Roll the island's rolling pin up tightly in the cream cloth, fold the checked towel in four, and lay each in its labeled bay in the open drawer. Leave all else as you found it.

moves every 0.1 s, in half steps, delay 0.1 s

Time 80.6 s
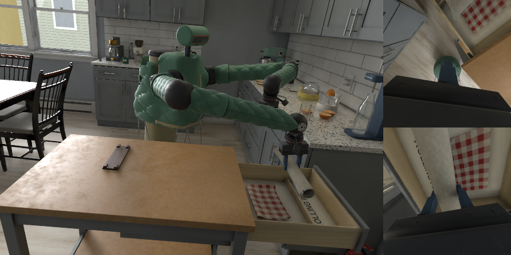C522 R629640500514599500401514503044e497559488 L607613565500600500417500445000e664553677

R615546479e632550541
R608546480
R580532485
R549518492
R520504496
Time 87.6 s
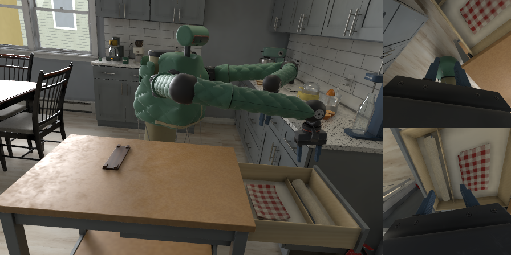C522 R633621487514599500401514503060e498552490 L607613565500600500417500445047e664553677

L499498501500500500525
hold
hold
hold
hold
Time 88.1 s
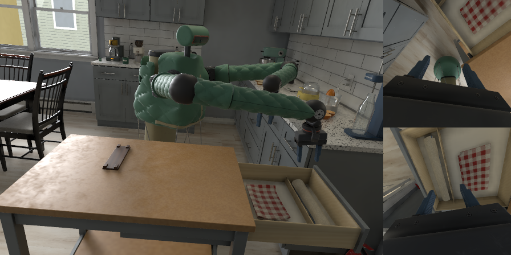C522 R633621487514599500401514503060e498553490 L607613565501600500417500445080e664553677

hold
hold
hold
hold
hold
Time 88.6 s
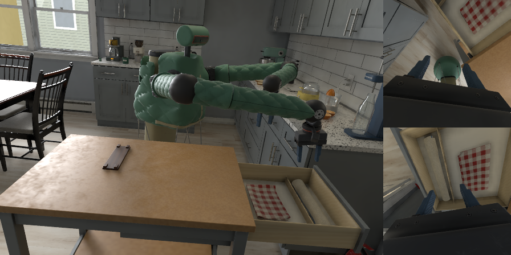C522 R633621487514599500401514503060e498552490 L607613565501600500417500445080e664553677

done
